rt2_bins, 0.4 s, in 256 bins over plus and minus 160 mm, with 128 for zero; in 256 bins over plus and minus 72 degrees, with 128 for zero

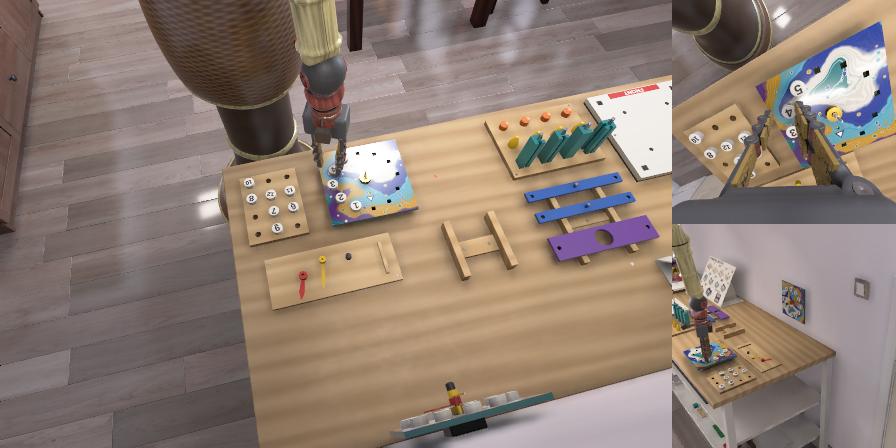R 384 -276 69, 0 0 -100, 99 15 0, 35. Base. Camera 617 -806 884, -18 41 -89, 94 34 -3

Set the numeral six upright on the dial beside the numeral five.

0 96 57 128 128 128 126 188 128 128 128
